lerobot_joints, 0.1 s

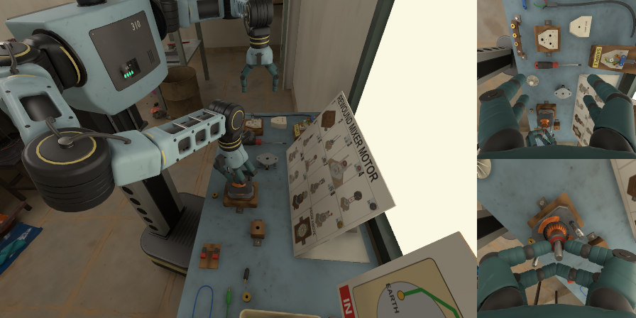R joints 77 34 -99 106 -106 77 -86, 418 -88 115, 1 0 -100, 94 -34 1, 14, tips 19 -14 106, 19 17 109, -19 4 107, -19 -5 108. L joints 81 64 -79 122 -92 95 73, 403 228 252, 0 0 -100, 97 25 0, 90, tips 19 53 131, 19 -53 131, -19 -53 131, -19 53 131. Torso joints 778. Base. Camera 611 -478 619, -29 65 -70, 94 34 -7
{"right_j1.pos": 77.4, "right_j2.pos": 34.1, "right_j3.pos": -99.2, "right_j4.pos": 105.8, "right_j5.pos": -105.5, "right_j6.pos": 77.0, "right_j7.pos": -85.6, "right_grip.pos": 13, "right_thumb_x.pos": 18.6, "right_thumb_y.pos": -13.6, "right_thumb_z.pos": 106.4, "right_index_x.pos": 18.6, "right_index_y.pos": 16.7, "right_index_z.pos": 108.7, "right_middle_x.pos": -18.6, "right_middle_y.pos": 4.0, "right_middle_z.pos": 107.1, "right_ring_x.pos": -18.6, "right_ring_y.pos": -4.7, "right_ring_z.pos": 107.8, "left_j1.pos": 80.8, "left_j2.pos": 63.6, "left_j3.pos": -78.7, "left_j4.pos": 122.1, "left_j5.pos": -91.9, "left_j6.pos": 94.9, "left_j7.pos": 72.5, "left_grip.pos": 80, "left_thumb_x.pos": 18.9, "left_thumb_y.pos": 52.8, "left_thumb_z.pos": 130.9, "left_index_x.pos": 18.6, "left_index_y.pos": -53.3, "left_index_z.pos": 131.4, "left_middle_x.pos": -18.6, "left_middle_y.pos": -53.1, "left_middle_z.pos": 131.1, "left_ring_x.pos": -18.6, "left_ring_y.pos": 52.7, "left_ring_z.pos": 131.3, "t1.pos": 778.4, "forward.pos": 0.0, "left.pos": 0.0, "turn_left.pos": 0.0}

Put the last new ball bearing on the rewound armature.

{"right_j1.pos": 77.3, "right_j2.pos": 34.1, "right_j3.pos": -99.2, "right_j4.pos": 105.7, "right_j5.pos": -105.5, "right_j6.pos": 76.9, "right_j7.pos": -85.7, "right_grip.pos": 0, "right_thumb_x.pos": 18.5, "right_thumb_y.pos": -14.6, "right_thumb_z.pos": 106.4, "right_index_x.pos": 18.6, "right_index_y.pos": 17.7, "right_index_z.pos": 108.7, "right_middle_x.pos": -18.6, "right_middle_y.pos": 9.0, "right_middle_z.pos": 108.1, "right_ring_x.pos": -18.6, "right_ring_y.pos": -9.7, "right_ring_z.pos": 108.8, "left_j1.pos": 80.8, "left_j2.pos": 63.6, "left_j3.pos": -78.7, "left_j4.pos": 122.1, "left_j5.pos": -91.9, "left_j6.pos": 94.9, "left_j7.pos": 72.5, "left_grip.pos": 80, "left_thumb_x.pos": 18.8, "left_thumb_y.pos": 52.6, "left_thumb_z.pos": 130.9, "left_index_x.pos": 18.6, "left_index_y.pos": -53.0, "left_index_z.pos": 131.4, "left_middle_x.pos": -18.6, "left_middle_y.pos": -52.9, "left_middle_z.pos": 131.2, "left_ring_x.pos": -18.6, "left_ring_y.pos": 53.2, "left_ring_z.pos": 131.3, "t1.pos": 778.4, "forward.pos": 0.0, "left.pos": -0.1, "turn_left.pos": 0.0}
